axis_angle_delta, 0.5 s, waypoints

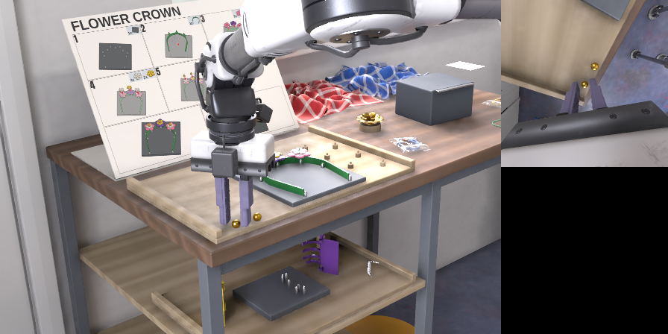R 651 188 27, 0 1 -100, -92 -40 0, 20. Camera 6 875 469, 62 -70 -36, -76 -65 -4

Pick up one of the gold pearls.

position: 0.0 0.0 0.0; gripper: 1.3
